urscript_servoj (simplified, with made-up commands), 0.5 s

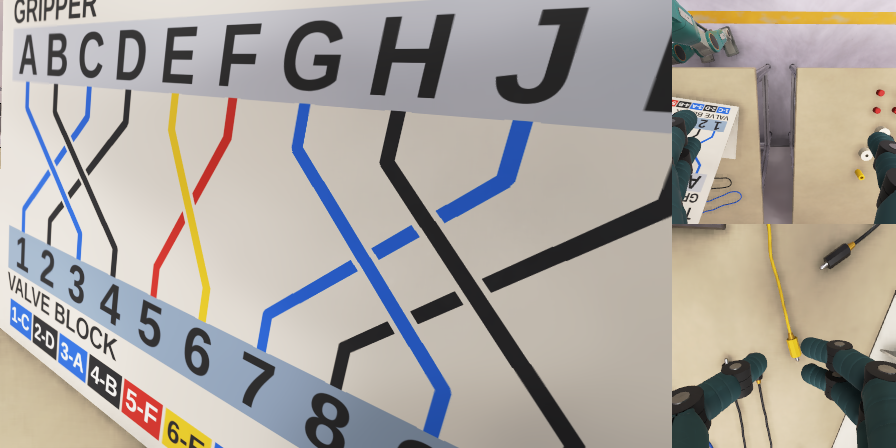R joints 103 54 -93 97 102 -75 -109, 473 -143 103, -1 -1 -100, -99 17 1, 26, tips 0 -22 146, 12 21 147, -12 21 147. L joints 79 116 -37 108 122 -116 -82, 266 449 370, -1 1 -100, 30 95 1, 126, tips 0 75 145, 12 -74 147, -12 -74 147. Torso joints 481. Base. Head 0 36. Camera 196 0 202, 81 0 -58, 0 -100 0
right: servoj([1.7919, 0.9449, -1.6184, 1.6964, 1.7767, -1.3117, -1.9008])
right: rq_move(203)
right: set_thumb([0.000, -0.022, 0.146])
right: set_index([0.012, 0.021, 0.147])
right: set_middle([-0.012, 0.021, 0.147])
left: servoj([1.3841, 2.0322, -0.6521, 1.8833, 2.1370, -2.0172, -1.4388])
left: rq_move(0)
left: set_thumb([0.000, 0.075, 0.145])
left: set_index([0.012, -0.074, 0.147])
left: set_middle([-0.012, -0.074, 0.147])
set_torso([0.481])
set_base([0.000, 0.000, 0.0000])
set_head([0.0000, 0.6205])

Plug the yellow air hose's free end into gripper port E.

right: servoj([1.7549, 0.8650, -1.6348, 1.6940, 1.7184, -1.2567, -2.0295])
right: rq_move(202)
right: set_index([0.012, 0.020, 0.147])
left: servoj([1.3862, 2.0342, -0.6501, 1.8836, 2.1388, -2.0182, -1.4383])
set_base([0.000, 0.000, -0.0002])
